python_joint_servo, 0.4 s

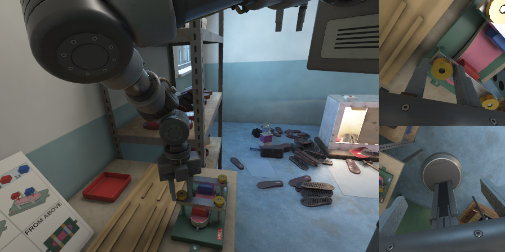R joints 154 7 -129 125 -32 39 -154, 377 -88 537, 0 0 -100, 0 -100 0, 110. L joints 33 77 -80 118 -53 -29 104, 253 466 102, -2 0 -100, -26 -97 0, 36. Torso joints 943. Base. Camera -137 632 488, 82 -43 -38, -48 -87 -6
right.servo_j([2.692, 0.125, -2.254, 2.178, -0.550, 0.678, -2.693])
right.gripper.move(0.110)
left.servo_j([0.584, 1.352, -1.388, 2.055, -0.932, -0.501, 1.821])
left.gripper.move(0.036)
torso.move(0.943)
base.move(0.000, 0.000, 0.000)

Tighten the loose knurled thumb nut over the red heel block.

right.servo_j([2.694, 0.126, -2.254, 2.176, -0.551, 0.683, -2.695])
left.servo_j([0.606, 1.368, -1.434, 2.066, -0.872, -0.509, 2.610])
left.gripper.move(0.019)
torso.move(0.941)
